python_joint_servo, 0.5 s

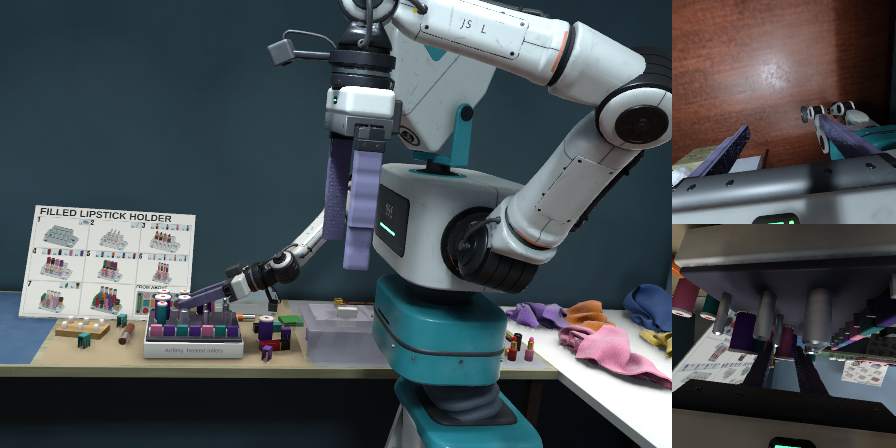R joints 60 89 -103 115 -26 -41 -61, 500 -485 878, 88 -19 -43, 21 98 -1, 38. L joints 13 136 9 100 140 -101 14, 306 398 1241, 0 0 -100, 0 -100 0, 128. Torso joints 376. Base. Camera 447 1082 1390, -18 -97 -18, -98 17 9
right.servo_j([1.041, 1.546, -1.801, 2.002, -0.462, -0.711, -1.061])
right.gripper.move(0.038)
left.servo_j([0.224, 2.376, 0.158, 1.742, 2.440, -1.771, 0.238])
left.gripper.move(0.128)
torso.move(0.376)
base.move(0.000, 0.000, 0.000)

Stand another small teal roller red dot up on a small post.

right.servo_j([1.206, 1.792, -1.673, 2.251, 0.349, -0.843, -1.627])
right.gripper.move(0.032)
left.servo_j([0.221, 2.379, 0.161, 1.735, 2.443, -1.775, 0.236])
torso.move(0.374)
